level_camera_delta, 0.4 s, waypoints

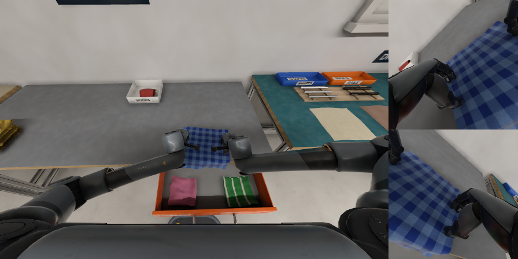R 159 599 345, 0 100 0, 10 0 99, 49, tips 17 14 124, 27 80 125, 6 80 124, -16 81 121. L -52 599 369, 0 100 2, -9 2 -100, 50, tips 17 -13 124, 27 -80 125, 6 -80 125, -16 -80 121. Base. Head 0 52. Camera 1420, 0 79 62, 100 0 0

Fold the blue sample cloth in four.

R500506500500500500501t500500500i500500500m500500500r500500500 L500509501500500500501t500500500i500500500m500501500r500500500 B500500500 E500500
